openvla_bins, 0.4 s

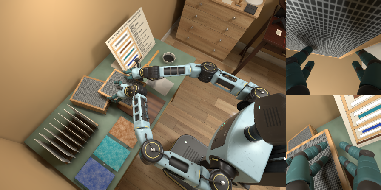R -100 -140 1057, -72 -6 69, 65 -38 65, 24, tips 18 -20 131, 19 20 131, -19 20 131, -19 -20 132. L -173 -21 992, -69 -1 73, -34 89 -31, 89, tips 19 53 131, 19 -53 131, -19 -53 131, -19 53 131. Base. Camera 1853, 4 -45 -89

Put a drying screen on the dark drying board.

128 128 128 128 128 128 55 128 128 128 128 128 128 128 129 128 128 128 127 128 128 128 128 128 128 171 128 128 127 128 128 128 128 128 128 128 128 128 120 129 125
